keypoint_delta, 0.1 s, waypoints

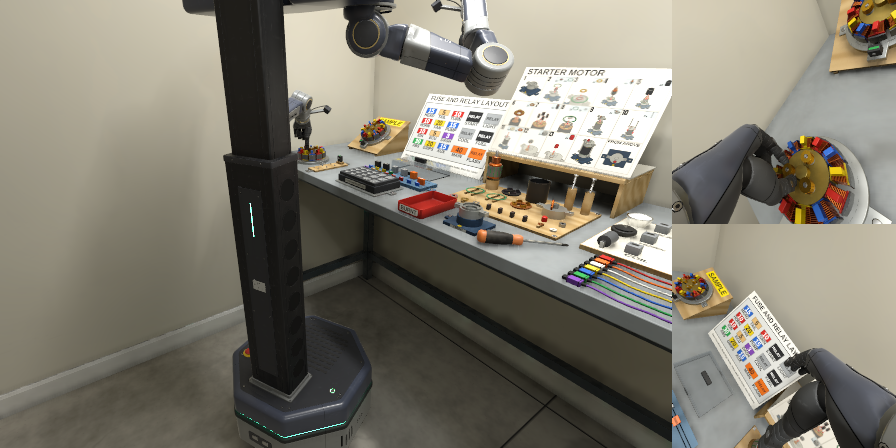R 412 30 1288, 0 100 0, 50 0 87, 96, tips 15 -12 123, 21 106 124, 4 106 125, -13 107 122, -28 104 102. L -130 346 1622, -1 100 6, 8 6 -99, 7, tips 16 -32 124, 16 -62 125, 6 -44 64, -10 -41 58, -22 -40 53. Base. Camera 1267, 0 40 91, 100 1 0

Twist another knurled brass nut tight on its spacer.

R499499500500501500500501500 L497499500500500506509501496t500499500i500500500m500500500r500500500l500500500 B501500500
